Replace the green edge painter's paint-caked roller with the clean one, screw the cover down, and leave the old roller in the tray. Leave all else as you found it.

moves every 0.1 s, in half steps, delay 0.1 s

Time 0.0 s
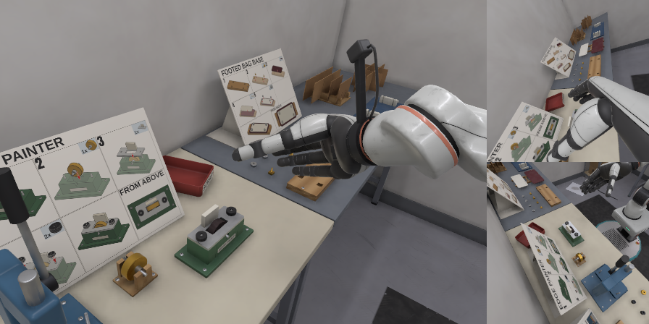C533 R517579385416547528546532583136t521485675i530648677m506649678r482650673l460647646e645550284

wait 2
Ri501500500m501500500r500485502l500497502
Ri503500500m502500500r501441491l502469509
Ri503500500m503500500r502417458l509424494
Rr503431425l510414454
Rr502469435l506446436
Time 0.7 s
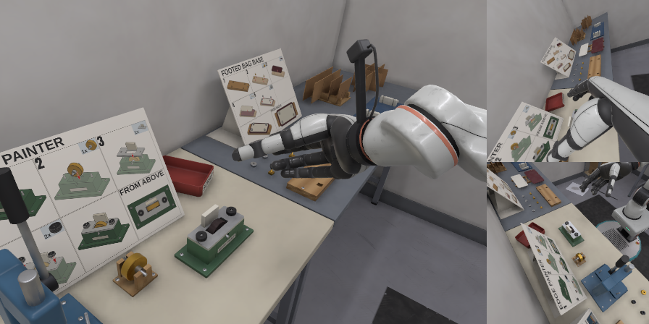C533 R517579385416547528546532583136t521485675i533648677m509649678r484562629l468569637e645550284

Rl501487452
Rr501500492l499502479
Ri501498501r501500497l501502491
R495504506502496494500t500506501i501491501m500494500
R485510514504488481500t500511502i500486501m500488500l501500498
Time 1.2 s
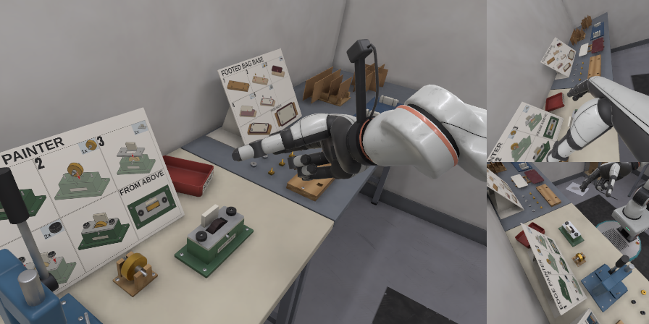C533 R517580385417548527545531584136t521486676i534645678m509648678r486557594l470556585e644549284

R477514520506484472500t500512501i500488500m500488500
R476516525506482472500t500513500i500490499m500488500
R476518525506480472500t500510500i500489500m500488500
R479518524508480473500t500511500i500488500m500488500
R482518524508480473500t500512500i500487500m500488500
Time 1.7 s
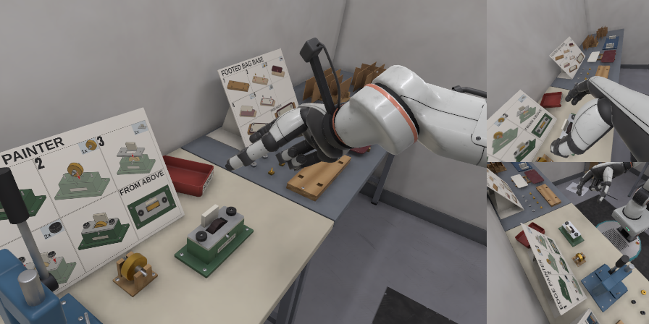C533 R511585391429568517536514592099t521505677i533624678m509627678r486557594l470555585e633546290

R482520524508480473500t500510500i500488500m500488500
R482522527506480475500t500510500i500488500m500488500
R484522528506480475500t500510500i500488500m500488500
R485522526505480474500t500510500i500488500m500488500
R485524526505478474500t500510500i500489500m500488500
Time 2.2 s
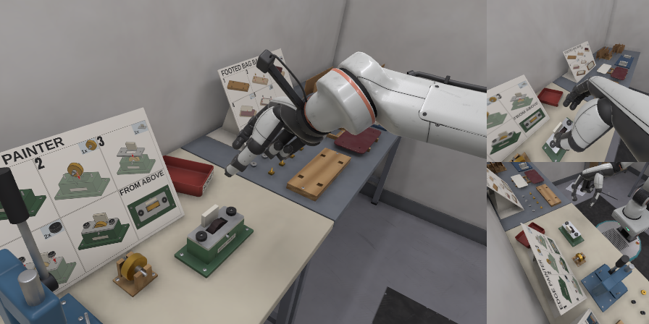C533 R507592398447584508519502598062t521522677i534604678m509607678r486557594l470555585e622544297

R487526528505478476500t500510500i500495500m500494500
R490526527505478476500t500510500i500497500m500495500
R490526527505476476500t500504499i500496499m500497499
R491528528504476478500t501517496i499490498m500489497r500501497l501501497
R492530531504476478500t500503500i500501500m500498500r499500500l501500500
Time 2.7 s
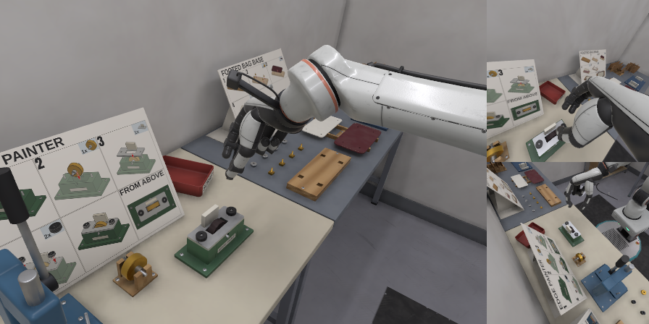C533 R504601405467595502495497600038t522536676i533593677m509596677r486557593l470556584e611545306

R492532531504476478500t500510498i500497499m500497499r500500499l500500499
R494538531504476478500t499494502i501505501m500504502r500500502l500499502
R497548530504474478500i500503501l500500501
R496558532504474478500i500504501
R496568532503474480500
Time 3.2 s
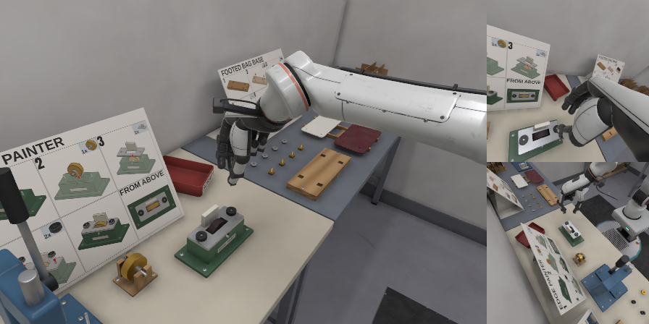C533 R504614414490600499470498595039t521536677i533597678m509597678r486557594l470555585e601547315

R498568529504478485500
R502566521503484490500
R502556511502490494500
R502544504
R503524500
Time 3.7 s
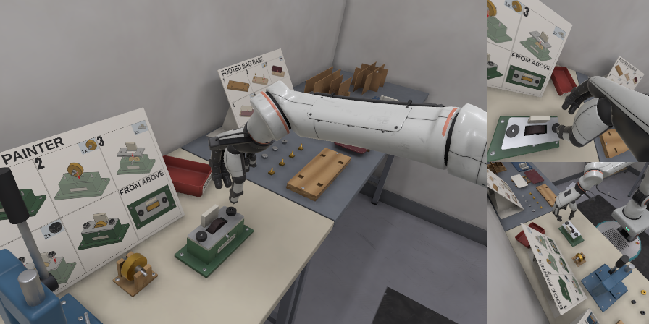C533 R504630419500600499457501590040t521536677i533597678m509597678r486557594l470556585e596550321

R503510500
R503502500
hold
R501498498
hold
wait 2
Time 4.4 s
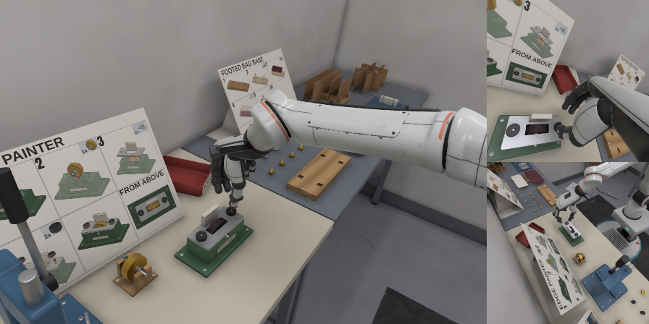C533 R504632419500600500458500591040t521536677i533597678m509597678r486557594l470556585e596550321

hold
hold
R504496498
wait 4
R505502496
R508504496
R511506496
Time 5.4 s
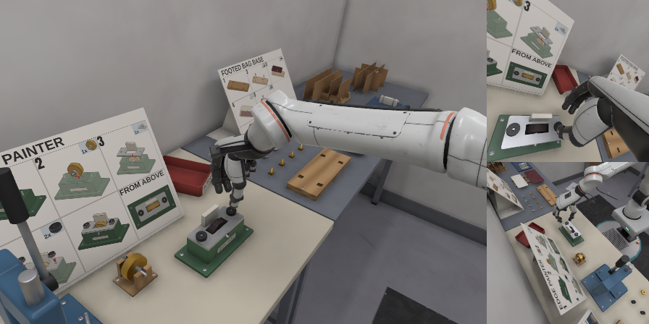C533 R504632418500600500458500591040t521536677i533597678m509597678r486557594l470556585e596549320

R511506496
R509506494
R509504494
R511506496
R507506498
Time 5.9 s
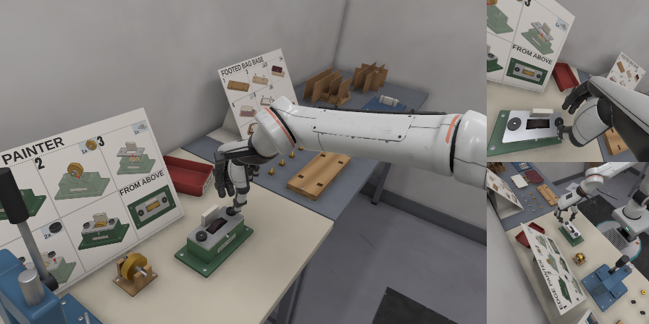C533 R506635417500600500458500591040t521536677i533597678m509597678r486557594l470556585e598549319

R503508500
R501510498
R503510500
R503510500
R503510500500502500500
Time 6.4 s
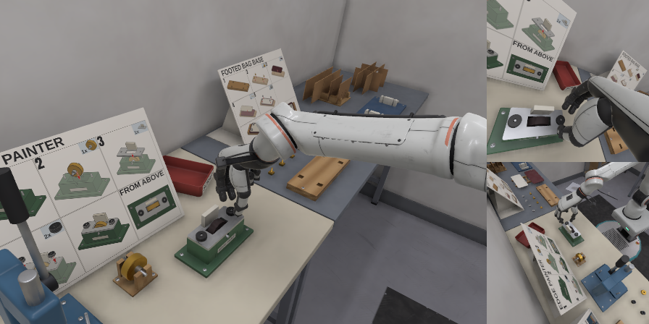C533 R507637417500600500457500591040t521536677i533597678m509597678r486557594l470556585e598549320

R501508498
R501508498
R501508498
R501506498
R503504500
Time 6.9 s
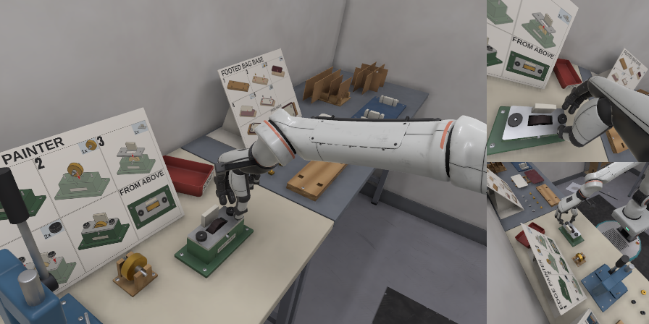C533 R507640417500600500458500591040t521536677i533597678m509597678r486557594l470556585e597549320

R503506500
R503506500
R501498498
hold
hold
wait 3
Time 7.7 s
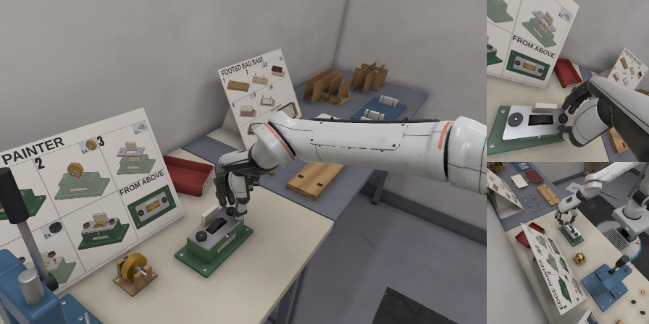C533 R507641417500600500458500591040t521536677i533597678m509597678r486557594l470556585e597549320

R493496512
R488496523
R496496525
R512496521
R514498525t500507499
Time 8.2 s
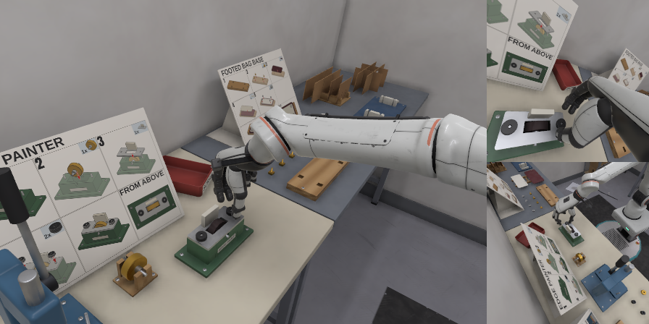C533 R506640421500600499458501591047t522528678i533597678m509597678r486557594l470556585e595551323

R507500528t500510499
R496498529t501511498
R484496528t503512498
R474498515t504510498
R468498499502500501500t504507499
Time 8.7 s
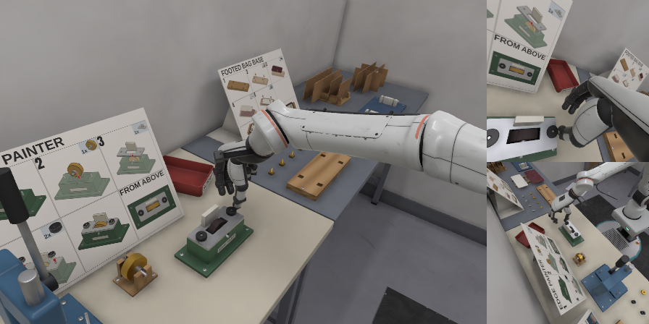C533 R504641428500600499458501591036t520539676i533597678m509597678r486557594l470556585e591553328

R472498484t503500500
R484496475t501496501
R494496471t499494501
R503498470t499491502
R514502475t499488503
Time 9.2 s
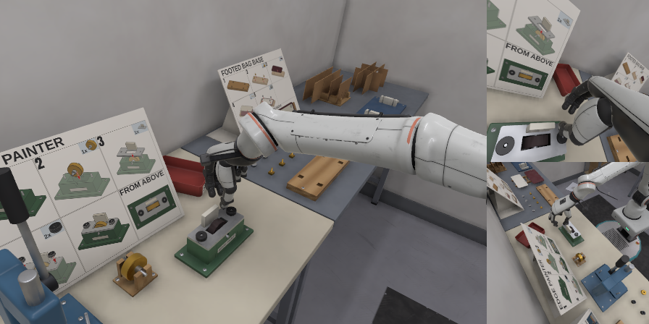C533 R499640423500600501458499591029t523546674i533597678m509597678r486557594l470556585e591552325

R523504480t498485503
R530506487t495481504
R532506497t491483502
R530508507t489486502
R525508516t489494500
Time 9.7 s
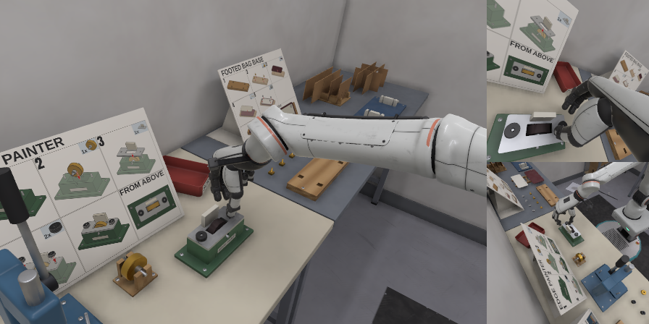C533 R505640420500600500458500591050t522526678i533597678m509597678r486557594l470556585e595551323

R518502523t494501500
R508498526t501507499
R497498528t504509499
R486496525t504508499
R475498514t505507499
